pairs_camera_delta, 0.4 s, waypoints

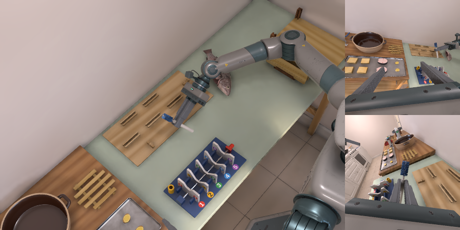R 16 34 1705, -53 84 9, -45 -37 81, 12. L -64 391 1309, -38 -25 89, 64 -76 6, 128. Base. Camera 1619, -3 -55 -84

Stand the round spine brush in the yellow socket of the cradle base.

R: position x=-16 y=+86 z=-73 rotation rx=-8.1 ry=-27.9 rz=-4.3 grip=-12 | L: position x=+0 y=+0 z=+0 | base forward=+0 left=+0 turn_left=+0.0
